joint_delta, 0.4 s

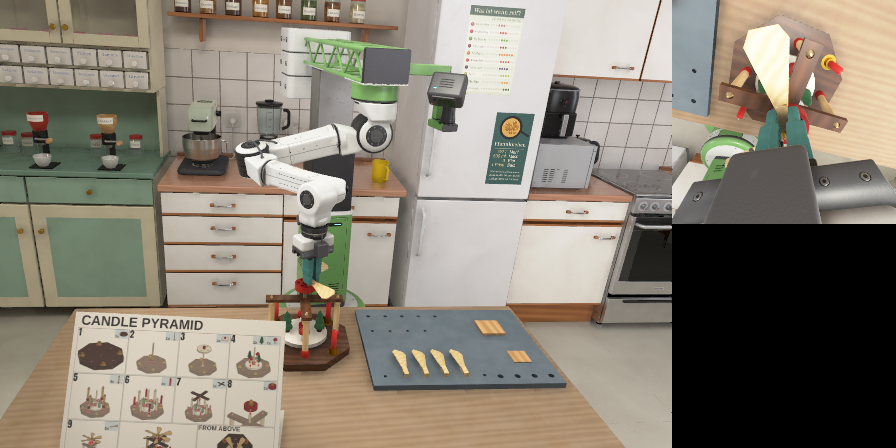R joints 95 79 -99 128 75 -91 16, 660 -267 217, -1 -1 -100, 31 -95 1, 11. Torso joints 529. Base. Camera 1811 -602 834, -88 30 -36, 30 95 6

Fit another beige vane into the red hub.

R468510494479517474512489 B500500500
